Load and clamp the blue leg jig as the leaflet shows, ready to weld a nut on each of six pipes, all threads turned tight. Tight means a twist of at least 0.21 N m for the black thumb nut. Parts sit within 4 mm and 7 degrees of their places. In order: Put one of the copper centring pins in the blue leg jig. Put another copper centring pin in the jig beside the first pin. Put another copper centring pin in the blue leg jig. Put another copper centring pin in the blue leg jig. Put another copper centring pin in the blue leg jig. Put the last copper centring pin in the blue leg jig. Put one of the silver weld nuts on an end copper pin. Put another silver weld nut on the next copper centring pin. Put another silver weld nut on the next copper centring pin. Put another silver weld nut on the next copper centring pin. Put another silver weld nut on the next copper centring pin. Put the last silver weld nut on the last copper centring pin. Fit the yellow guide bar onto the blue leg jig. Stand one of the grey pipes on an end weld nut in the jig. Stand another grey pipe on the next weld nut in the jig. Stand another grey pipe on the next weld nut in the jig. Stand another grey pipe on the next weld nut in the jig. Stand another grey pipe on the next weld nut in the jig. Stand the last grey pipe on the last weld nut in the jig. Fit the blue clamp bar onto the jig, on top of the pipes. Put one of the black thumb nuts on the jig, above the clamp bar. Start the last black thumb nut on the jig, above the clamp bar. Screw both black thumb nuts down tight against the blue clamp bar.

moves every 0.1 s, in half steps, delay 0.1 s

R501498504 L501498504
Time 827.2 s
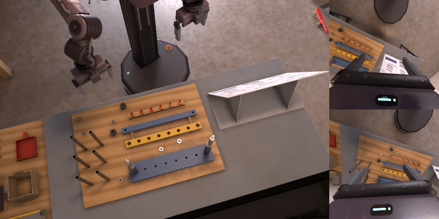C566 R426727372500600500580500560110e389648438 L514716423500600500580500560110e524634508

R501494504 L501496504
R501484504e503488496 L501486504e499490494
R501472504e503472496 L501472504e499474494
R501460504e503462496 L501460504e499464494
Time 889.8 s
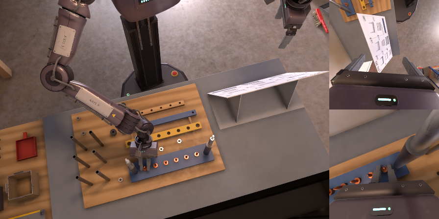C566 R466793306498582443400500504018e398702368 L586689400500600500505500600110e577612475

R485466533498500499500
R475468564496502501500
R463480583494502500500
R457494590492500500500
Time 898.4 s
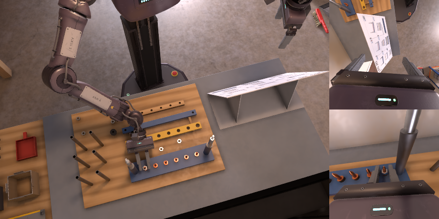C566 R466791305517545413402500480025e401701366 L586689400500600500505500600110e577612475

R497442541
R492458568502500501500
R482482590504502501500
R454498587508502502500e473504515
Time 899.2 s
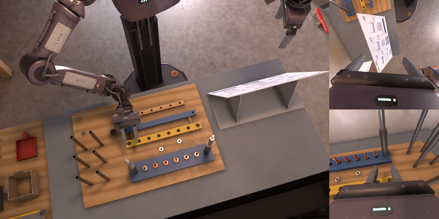C566 R449782332514555418401500483036e384694371 L585689400500600500505500600110e577612475

R406510549514504502500
R406508549515504504500
R406508549516504502500
R405510551516504502500
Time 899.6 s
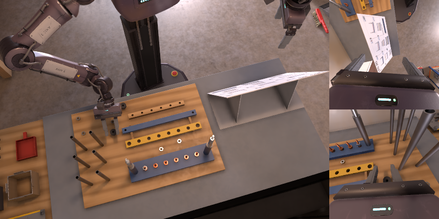C566 R425785344510566426401500487036e366682383 L585689400500600500505500600110e577612475

R407508552516504502500
R405508551516504502500
R405508551516504502500
R405508551516504502500
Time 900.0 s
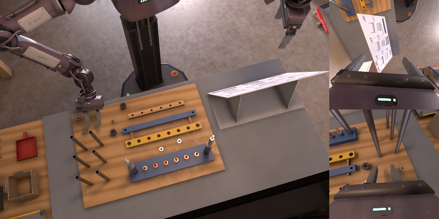C566 R407786354507574433401500490036e360673390 L585689400500600500505500600110e577612475

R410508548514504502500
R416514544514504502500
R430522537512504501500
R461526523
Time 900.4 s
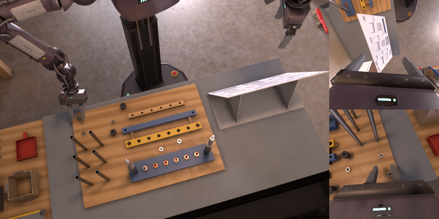C566 R386790365504581442400500493036e355663398 L585689400500600500505500600110e577612475

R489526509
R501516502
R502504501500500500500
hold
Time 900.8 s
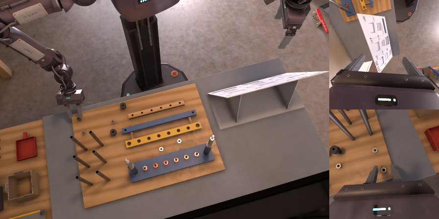C566 R384794365504582443400500493036e356666396 L585689400500600500505500600110e577612475

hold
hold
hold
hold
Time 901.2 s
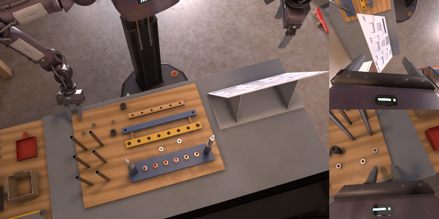C566 R384794365504582443400500493036e356666396 L585689400500600500505500600110e577612475

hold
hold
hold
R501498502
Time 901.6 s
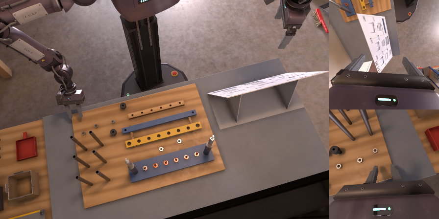C566 R384794365504582443400500493036e356666396 L585689400500600500505500600110e577612475

R509498498
R521494493
R537490487500502500500
R553486481500504500500
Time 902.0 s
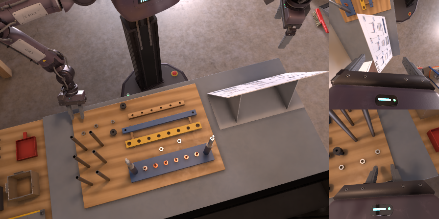C566 R387793364504582443400500494036e356666396 L585689400500600500505500600110e577612475

R567482475500506500500
R572482472500506500500
R564494476
R548508482500502500500
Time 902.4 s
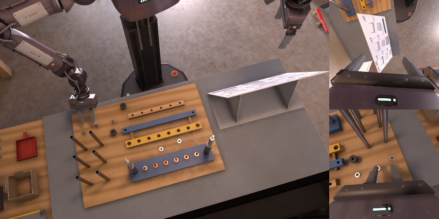C566 R402790358502582442400500498036e357668394 L585689400500600500505500600110e577612475

R525516490
R506518500
R499512504
hold
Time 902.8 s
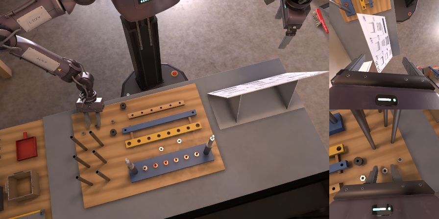C566 R407794356501582443400500498036e360673390 L585689400500600500505500600110e577612475

R499498502
hold
R501500502500500500489
R499508502
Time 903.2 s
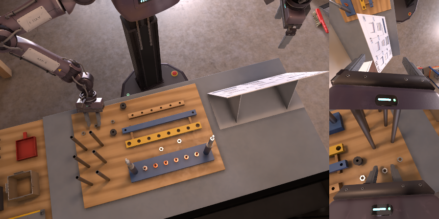C566 R407794356501582443400500498036e360673390 L585689400500600500505500600110e577612475

R499518502
R499524502
R499524504
R499516504
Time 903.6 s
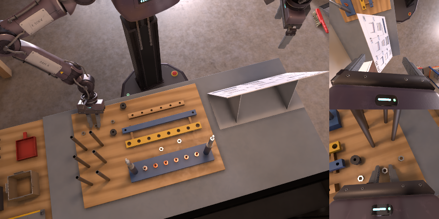C566 R406799356501582443400500498025e362677388 L585689400500600500505500600110e577612475

R499508502
R499502502
hold
R501498502500500500475
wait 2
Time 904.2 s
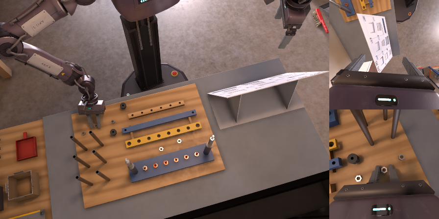C566 R406800356501582443400500498025e362678387 L585689400500600500505500600110e577612475

hold
hold
hold
hold
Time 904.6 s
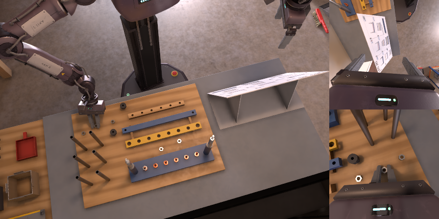C566 R406800356501582443400500498016e362678387 L585689400500600500505500600110e577612475

hold
R499486502
R502470501
R519452491500498500500
R542442476500496500500
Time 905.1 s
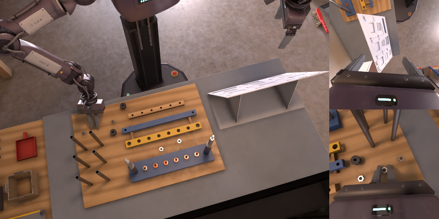C566 R408794354502582443400500498016e360674389 L585689400500600500505500600110e577612475

R565456459500492500500
R580476449500490500500
R588484443500488500500
R588484443500488500500
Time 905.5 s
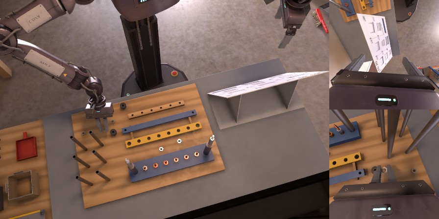C566 R425788343506582443400500490016e363675386 L585689400500600500505500600110e577612475

R587482445500490500500
R587482445500490500500
R587484445500488500500
R587484445500488500500
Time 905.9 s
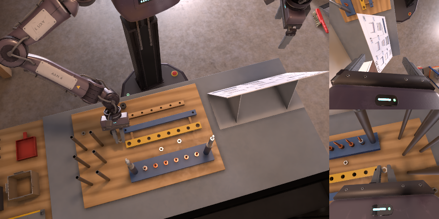C566 R445784330511582444402500482016e371682377 L585689400500600500505500600110e577612475

R587484445500488500500
R587484445500488500500
R587484445500490500500
R585484446500490500500
